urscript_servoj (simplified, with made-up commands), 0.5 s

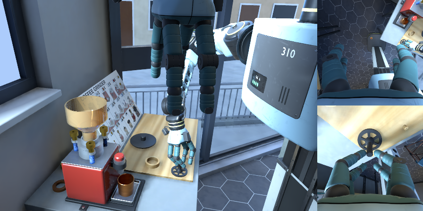R joints 50 78 -101 126 -109 48 19, 234 -226 57, -16 30 -94, -88 -48 0, 16, tips 19 -16 131, 19 16 131, -19 16 131, -19 -16 131. L joints 142 42 -109 107 -49 97 -30, 383 152 506, 0 0 -100, 0 -100 0, 112, tips 19 66 131, 19 -66 131, -19 -66 131, -19 66 131. Torso joints 786. Base. Camera 460 435 605, -17 -89 -42, -98 17 3
right: servoj([0.8646, 1.3586, -1.7563, 2.1947, -1.9031, 0.8405, 0.3333])
right: rq_move(219)
right: set_thumb([0.019, -0.016, 0.131])
right: set_index([0.019, 0.016, 0.131])
right: set_middle([-0.019, 0.016, 0.131])
right: set_ring([-0.019, -0.016, 0.131])
left: servoj([2.4825, 0.7411, -1.9093, 1.8623, -0.8637, 1.6899, -0.5207])
left: rq_move(0)
left: set_thumb([0.019, 0.066, 0.131])
left: set_index([0.019, -0.066, 0.131])
left: set_middle([-0.019, -0.066, 0.131])
left: set_ring([-0.019, 0.066, 0.131])
set_torso([0.786])
set_base([0.000, 0.000, 0.0000])

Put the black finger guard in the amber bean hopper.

right: rq_move(230)
right: set_thumb([0.018, -0.014, 0.131])
right: set_index([0.019, 0.013, 0.131])
right: set_middle([-0.019, 0.007, 0.131])
right: set_ring([-0.019, -0.007, 0.131])
set_base([0.000, 0.000, 0.0001])
